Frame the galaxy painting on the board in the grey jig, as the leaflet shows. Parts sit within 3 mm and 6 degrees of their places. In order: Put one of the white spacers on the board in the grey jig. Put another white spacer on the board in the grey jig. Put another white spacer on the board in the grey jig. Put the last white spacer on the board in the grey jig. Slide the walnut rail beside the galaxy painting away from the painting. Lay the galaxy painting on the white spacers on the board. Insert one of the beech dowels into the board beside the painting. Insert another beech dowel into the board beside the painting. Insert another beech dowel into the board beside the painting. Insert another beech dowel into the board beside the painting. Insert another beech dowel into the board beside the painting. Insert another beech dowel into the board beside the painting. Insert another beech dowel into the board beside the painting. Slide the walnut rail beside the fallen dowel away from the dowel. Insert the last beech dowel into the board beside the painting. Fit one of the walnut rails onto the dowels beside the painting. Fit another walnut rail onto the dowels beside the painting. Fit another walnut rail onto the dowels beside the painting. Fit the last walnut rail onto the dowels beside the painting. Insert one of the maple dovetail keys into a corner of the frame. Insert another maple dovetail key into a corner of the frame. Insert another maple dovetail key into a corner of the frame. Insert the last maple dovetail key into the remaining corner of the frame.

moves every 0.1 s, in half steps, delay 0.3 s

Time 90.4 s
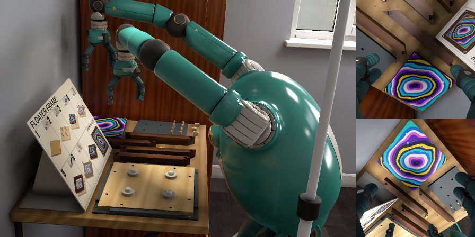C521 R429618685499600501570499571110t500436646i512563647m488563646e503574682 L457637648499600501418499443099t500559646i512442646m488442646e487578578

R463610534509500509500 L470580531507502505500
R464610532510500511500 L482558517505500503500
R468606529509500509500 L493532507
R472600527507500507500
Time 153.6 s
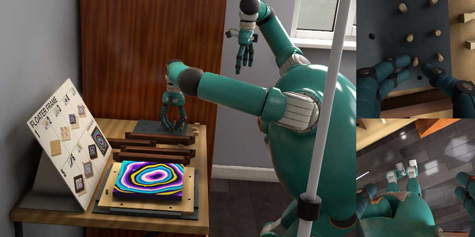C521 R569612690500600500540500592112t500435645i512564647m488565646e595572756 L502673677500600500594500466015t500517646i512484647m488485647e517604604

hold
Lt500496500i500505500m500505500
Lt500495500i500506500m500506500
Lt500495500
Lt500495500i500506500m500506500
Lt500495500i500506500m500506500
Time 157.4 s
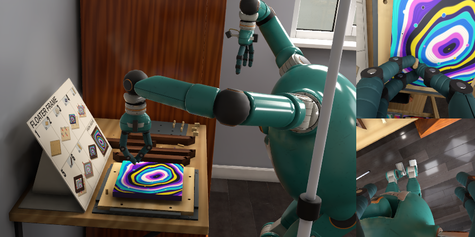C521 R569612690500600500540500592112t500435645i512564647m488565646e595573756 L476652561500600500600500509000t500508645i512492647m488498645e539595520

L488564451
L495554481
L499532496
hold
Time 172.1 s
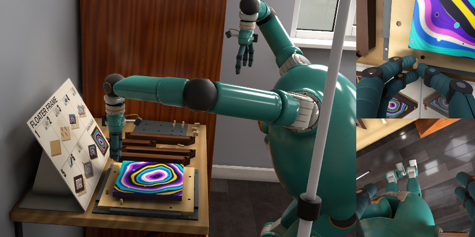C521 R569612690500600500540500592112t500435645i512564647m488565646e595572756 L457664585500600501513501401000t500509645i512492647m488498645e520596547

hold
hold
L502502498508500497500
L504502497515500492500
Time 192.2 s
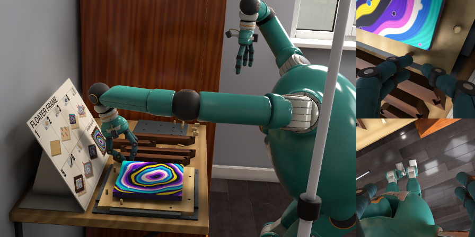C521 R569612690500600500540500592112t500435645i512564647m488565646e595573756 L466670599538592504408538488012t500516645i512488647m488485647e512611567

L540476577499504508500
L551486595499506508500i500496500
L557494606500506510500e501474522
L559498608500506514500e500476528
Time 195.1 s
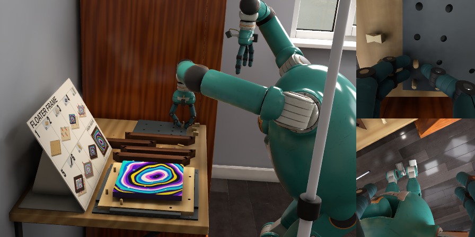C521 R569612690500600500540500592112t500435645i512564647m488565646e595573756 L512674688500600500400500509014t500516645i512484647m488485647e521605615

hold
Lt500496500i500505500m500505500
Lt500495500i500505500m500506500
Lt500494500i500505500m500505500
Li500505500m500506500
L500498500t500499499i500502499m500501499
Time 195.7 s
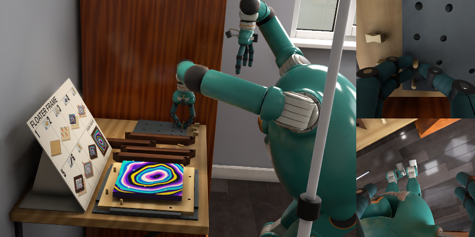C521 R569612690500600500540500592112t500435645i512564647m488565646e595573756 L512674688500600500400500509006t500513646i512489647m488489647e521605615

L500492500t500497497i500504497m500502498
L500480500500502502500t500493496i500507496m500504497
L500470498500504502500i500506497
L500452486500512500500t500494498
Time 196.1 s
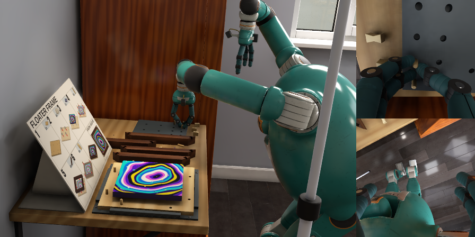C521 R569612690500600500540500592112t500435645i512564647m488565646e595573756 L512674688500600500400500509000t500509646i512491648m488494647e521605615

L498426464500522498500t500495498
L496418434500532500500i500507498m500501500e484442434
L493434404500542500500
L492460384500548498500
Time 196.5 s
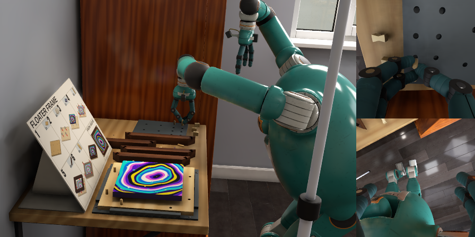C521 R569612690500600500540500592112t500435645i512564647m488565646e595573756 L512667687500600500401500513000t500508644i512491646m488497644e521601613

L492482374498552498500
L492494370498558500500
L492500372500560500500
L492500370500564498500
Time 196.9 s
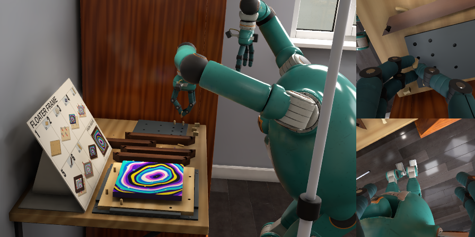C521 R569612690500600500540500592112t500435645i512564647m488565646e595573756 L511653668500600501409500541000t500508645i512491647m488497645e517591594

L492502370498566498500
L492500370498568500500e531504376
L492500372498570500500i500508496m500502499e542504378
L492500374498570500500e551504387
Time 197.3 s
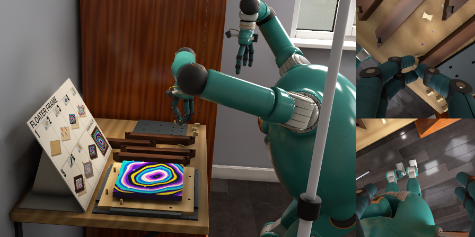C521 R569612690500600500540500592112t500435645i512564647m488565646e595573756 L510653640500600501435499576000t500508645i512491647m488497645e516592565

L492500372498572500500
L492502372498572498500
L492500372498570498500
L492500372498568500500
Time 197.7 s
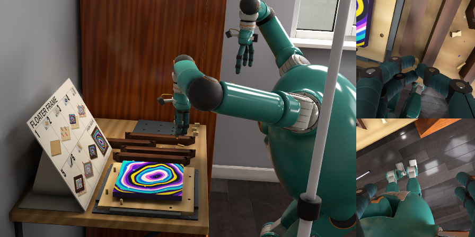C521 R569612690500600500540500592112t500435645i512564647m488565646e595573756 L508653615499600500475499597000t500508645i512491647m488497645e525593539

L492500372500566500500
L490500370500564500500
L490500370498562500500
L492506372498560500500
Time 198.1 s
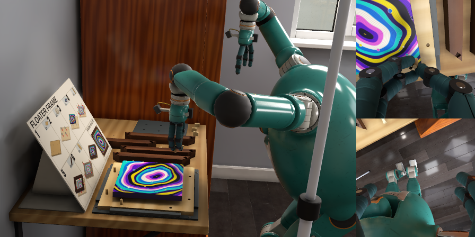C521 R569612690500600500540500592112t500435645i512564647m488565646e595573756 L507653584500600500532500595000t500508645i512491646m488497645e542595518

L492514374498554500500
L492530382498548500500
L494554398498544500500
L497566428500534500500
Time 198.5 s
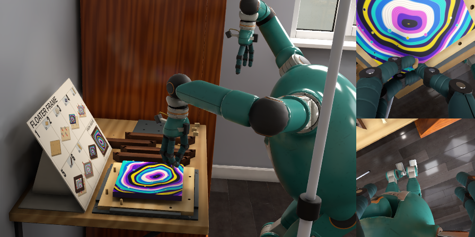C521 R569612690500600500540500592112t500435645i512564647m488565646e595573756 L506653559500600500567500575000t500508645i512491646m488497645e561594506

L498562462500522500500
L498544486498512500500
L500520498
hold
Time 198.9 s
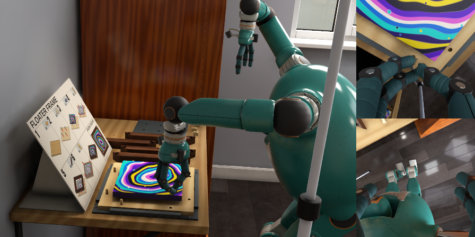C521 R569612690500600500540500592112t500435645i512564647m488565646e595573756 L505663534500600501589500546000t500508645i512491646m488497645e571592503

L500500502
hold
hold
L502502502504500510500e521502493
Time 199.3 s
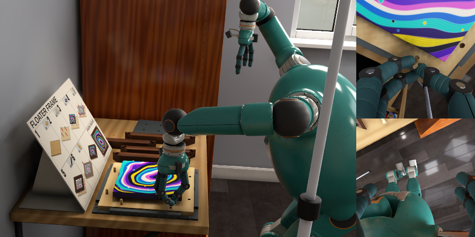C521 R569612690500600500540500592112t500435645i512564647m488565646e595573756 L505669532500600500591500541000t500508645i512491646m488497645e571593503

L504504501505500517500
L504502501504500514500
L502506500
L500506500
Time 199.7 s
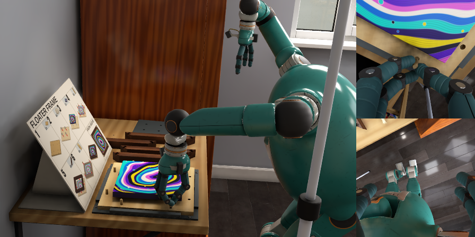C521 R568612690500600500540500592112t500435645i512564647m488565646e595573756 L505670533495600501591504541000t500508645i512491646m488497645e572593503

L500506500
L500506500
L500506500
hold
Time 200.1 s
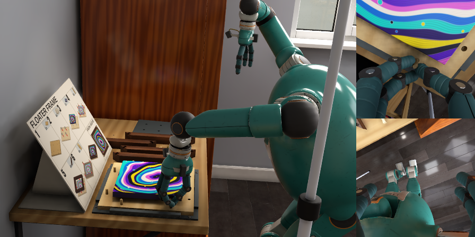C521 R569612690500600500540500592112t500435645i512564647m488565646e595573756 L505670533491600502591507541000t500508645i512491646m488497645e576593502

L500504500
hold
hold
L500500500
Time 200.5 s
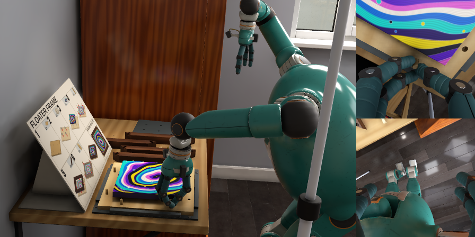C521 R569612690500600500540500592112t500435645i512564647m488565646e595573756 L505671533491600502591507541000t500508645i512491646m488497645e575593502

L500496500
L500492500
L500492500
L500494500
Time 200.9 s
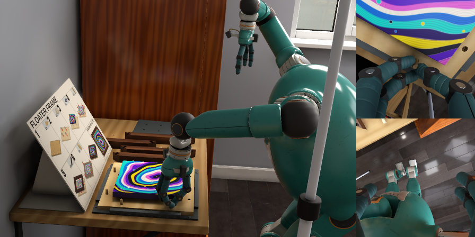C521 R569612690500600500540500592112t500435645i512564647m488565646e595573756 L505671533491600502591507542000t500508645i512491646m488497645e575593502

hold
L498502500
L498506500
L500506500
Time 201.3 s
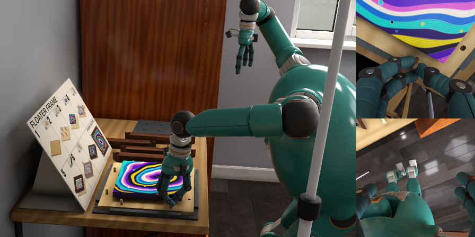C521 R569612690500600500540500592112t500435645i512564647m488565646e595573756 L505670533491600502591507542000t500508645i512491646m488497645e576593502

L502506500
L502506500
L500506500
hold
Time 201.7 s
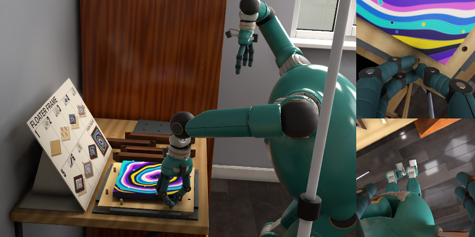C521 R569612690500600500540500592112t500435645i512564647m488565646e595573756 L505671533491600502591507541000t500508645i512491646m488497645e575593502

hold
L500500500
L500496500
L500494500
L498492500
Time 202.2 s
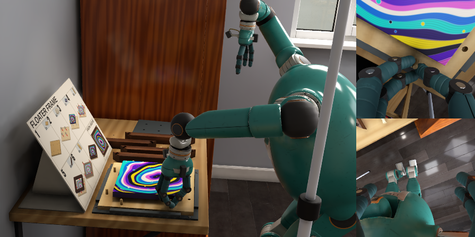C521 R569612690500600500540500592112t500435645i512564647m488565646e595573756 L505671533491600502591507542000t500508645i512491646m488497645e575593502

L500494500498500498500
L500498500
L500502500
L500504500
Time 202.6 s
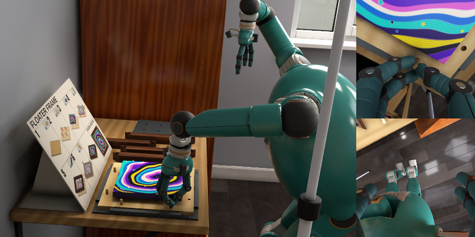C521 R569612690500600500540500592112t500435645i512564647m488565646e595573756 L505670533491600502591507542000t500508645i512491646m488497645e576593502

L500506500
L500506500
L500506500
L500506500
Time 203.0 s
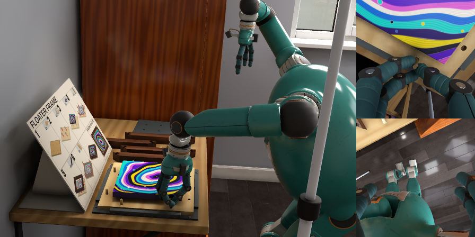C521 R569612690500600500540500592112t500435645i512564647m488565646e595573756 L505670533492600501591507541000t500508645i512491646m488497645e575593502

L500506500
hold
hold
L500500498t500496499i500508497
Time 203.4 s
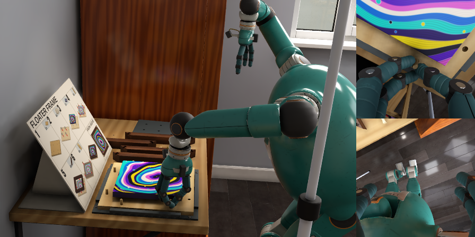C521 R569612690500600500540500592112t500435645i512564647m488565646e595573756 L505671533492600501591507541000t500508645i512491646m488497645e575593502

L500496498
L500494500
L500492500
L500494500502500500500
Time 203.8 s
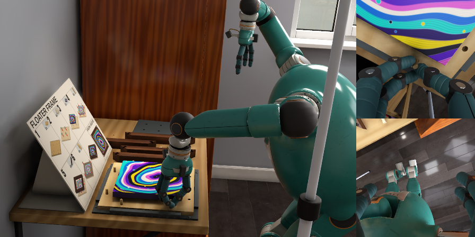C521 R569612690500600500540500592112t500435645i512564647m488565646e595573756 L505671533492600501591507541000t500508645i512491646m488497645e575593502

L500498500504500499500
L500502500
L500504500
L500506500
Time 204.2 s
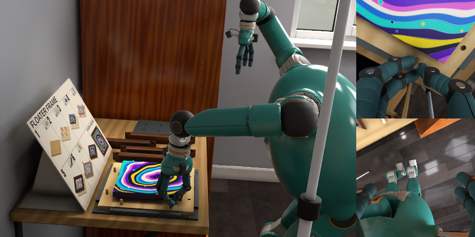C521 R569612690500600500540500592112t500435645i512564647m488565646e595573756 L505670533492600502591506541000t500508645i512492646m488497644e575593502

L500506500
L500506500
L500506500
L500506500
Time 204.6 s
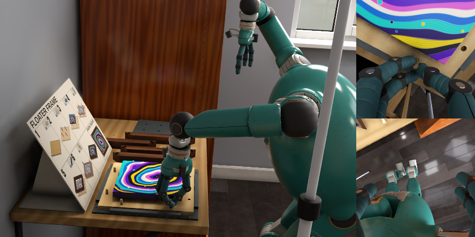C521 R569612690500600500540500592112t500435645i512564647m488565646e595573756 L505671533492600503591506542000t500508645i512492646m488497644e575593502

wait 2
L500500500
L502496500
L500494500
L500492500
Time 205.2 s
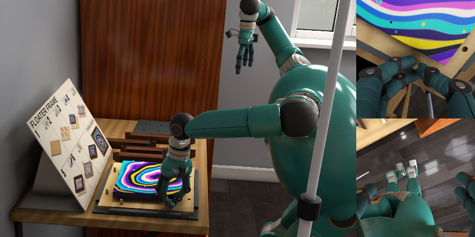C521 R569612690500600500540500592112t500435645i512564647m488565646e595573756 L505671533492600503591506542000t500508645i512492646m488497645e575593502

L498494500499500496500
L498498498497500494500
L498502500497500494500
L500504500
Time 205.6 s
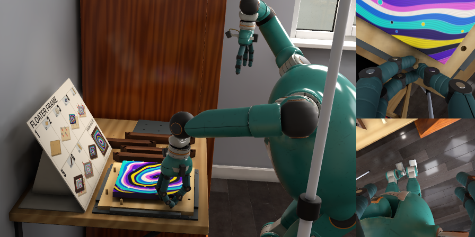C521 R569612690500600500540500592112t500435645i512564647m488565646e595573756 L505670533492600503591506542000t500508645i512492646m488498644e575592502

L500504500
L500506500
L500506500
L500506500
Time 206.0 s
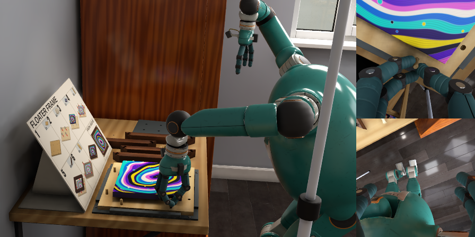C521 R569612690500600500540500592112t500435645i512564647m488565646e595573756 L505670533496600501591503541000t500508645i512492646m488498644e573593502

L500504500
hold
hold
Lt500497499i500504499m500501500
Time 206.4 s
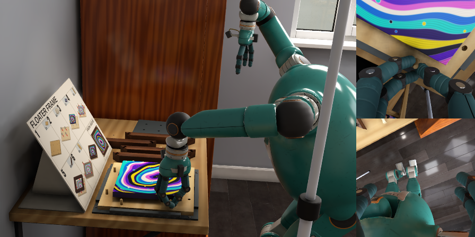C521 R569612690500600500540500592112t500435645i512564647m488565646e595573756 L505671533496600501591503542000t500508645i512492646m488498644e573593502

Lt500499500i500501500m500501500
Lt500502500i500498500m500498500
Lt500503500i500497500m500497500
Lt500504500i500496500m500495500
Lt500506500i500494500m500492501
Li500496500m500492501
Li500498500m500493501
Lm500495501
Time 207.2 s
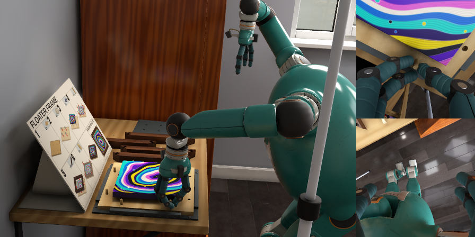C521 R569612690500600500540500592112t500435645i512564647m488565646e595573756 L505672533496600501591503541002t500511646i512489646m488495645e573593502

hold
L500496500
L500488500
L502480500499506506500
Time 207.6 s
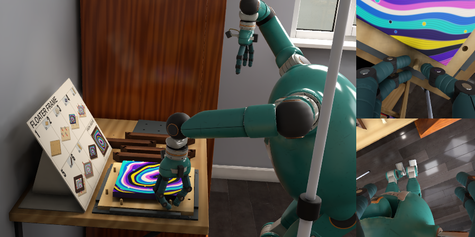C521 R569612690500600500540500592112t500435645i512564647m488565646e595573756 L505672533496600501591503541012t500516646i512485646m488487646e573593502

L508478499495516519500
L514484498490524528500
L519494495489526530500e566494492
L519500495489526530500e566496494
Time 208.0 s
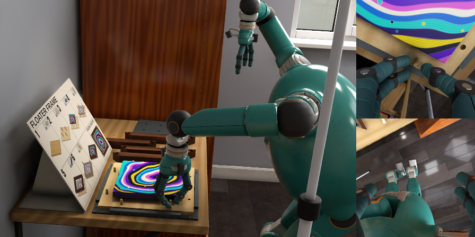C521 R569612690500600500540500592112t500435645i512564647m488565646e595573756 L505669533494600501592505540013t500516646i512485646m488486646e574593502

L518502497490526530500e564494498
L514504498493520521500
L506508499496508511500
L500510500498502502500
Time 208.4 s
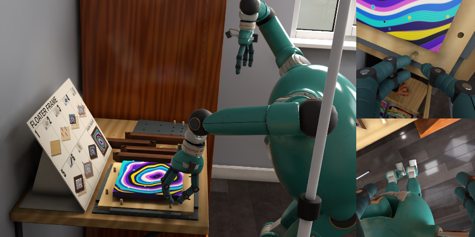C521 R569612690500600500540500592112t500435645i512564647m488565646e595573756 L508667532476597496594524524013t500516646i512485646m488486646e587591501

L500512502
L502512500
L504516499
L504520499
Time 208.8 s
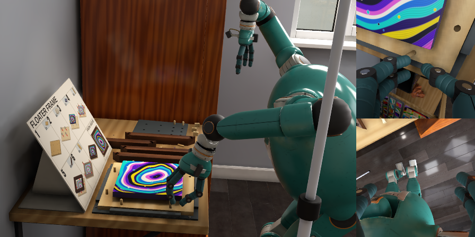C521 R569612690500600500540500592112t500435645i512564647m488565646e595573756 L509669531463593495592538512013t500516646i512485646m488486646e593590501

L504522499
L502524500
L498526498i500507500
L494526499i500508501
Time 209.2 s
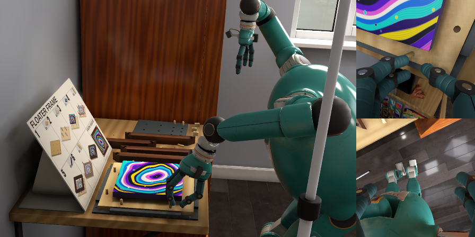C521 R569612690500600500540500592112t500435645i512564647m488565646e595573756 L509670531462592495591539512015t500516646i512481646m488486646e593590501

L494528499i500509501
L498520498i500511500
L510522498i500510500
L516524498i500510500
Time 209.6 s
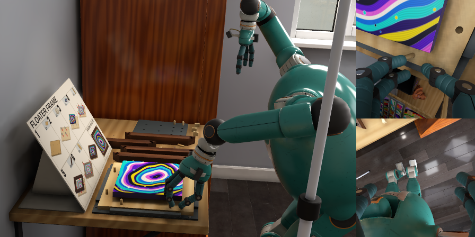C521 R569612690500600500540500592112t500435645i512564647m488565646e595573756 L509671532461592496591540512016t500516646i512479647m488486646e592590501

L520524499i500512499
Li500514498
L504522497i500517497
L495520497i500518496
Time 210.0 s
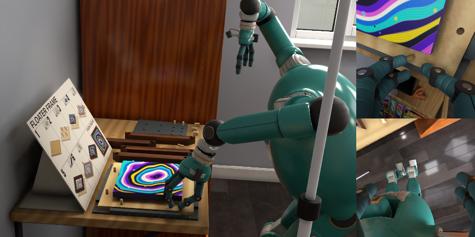C521 R569612690500600500540500592112t500435645i512564647m488565646e595573756 L509671532460592496591540512016t500516646i512480647m488486646e592589501

Li500519496
Li500517496
Li500517496
hold
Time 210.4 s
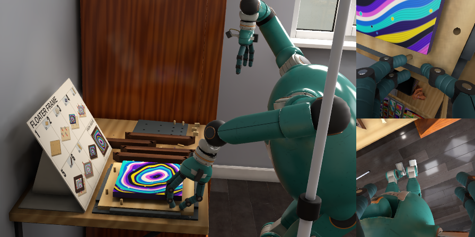C521 R569612690500600500540500592112t500435645i512564647m488565646e595573756 L509672532460592496591540512015t500516645i512481648m488486646e592589501

hold
Li500516496
L507516495t500501500i500515496m500498500
L509508495
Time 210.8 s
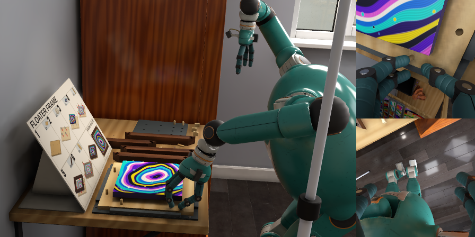C521 R569612690500600500540500592112t500435645i512564647m488565646e595573756 L509672532460592496591540512014t500516645i512484647m488486646e592589501

L508500497
L506494497
L502484498i500513495e504506497
L502476500
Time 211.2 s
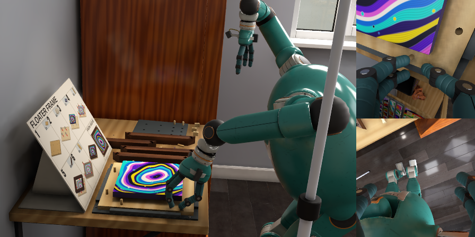C521 R569612690500600500540500592112t500435645i512564647m488565646e595573756 L509671532461592496591539512015t500516645i512484647m488484646e592589501

L494476499500500488500i500502498
L482486501503500469500i500491502
L472494502505500455500i500488503
L470496505506500448500i500490503
